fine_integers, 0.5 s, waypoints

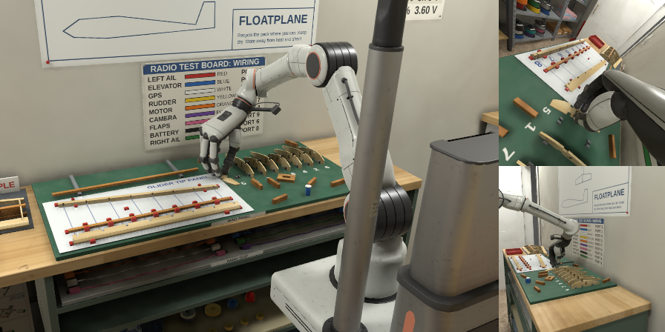R 631 104 36, -2 7 -100, -18 98 7, 9, tips 22 49 177, 33 79 177, 9 80 178, -14 57 90, -30 56 80. Camera -654 720 669, 80 -45 -40, -47 -88 4
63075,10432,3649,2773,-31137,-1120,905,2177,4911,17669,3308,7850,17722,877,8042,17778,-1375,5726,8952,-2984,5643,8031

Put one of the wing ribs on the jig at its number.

63058,10565,4660,2802,-31138,-1129,0,2170,5595,17487,3287,7793,17718,853,7832,17688,-1424,5779,8520,-3001,5816,7557
